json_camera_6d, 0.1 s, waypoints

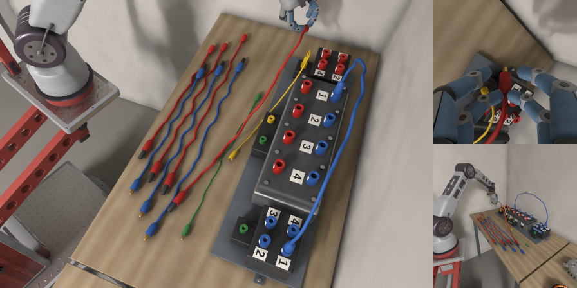R 268 -378 1059, 41 41 82, 87 -46 -21, 33, tips 18 -25 147, 18 24 147, -18 10 144, -18 -10 144. Base. Camera 852, 1 -53 -85
{"arm": {"position": [0.268, -0.378, 1.059], "rotation": [-0.288, -0.790, 0.541, 0.865, -0.457, -0.206], "gripper": 0.033, "thumb": [0.018, -0.025, 0.147], "index": [0.018, 0.024, 0.147], "middle": [-0.018, 0.010, 0.144], "ring": [-0.018, -0.010, 0.144]}, "base": [0.000, 0.000, 0.000]}

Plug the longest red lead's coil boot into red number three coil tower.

{"arm": {"position": [0.291, -0.370, 1.040], "rotation": [-0.380, -0.673, 0.635, 0.825, -0.556, -0.095], "gripper": 0.033, "thumb": [0.018, -0.025, 0.147], "index": [0.018, 0.025, 0.147], "middle": [-0.018, -0.009, 0.134], "ring": [-0.018, 0.009, 0.134]}, "base": [0.000, 0.000, 0.000]}
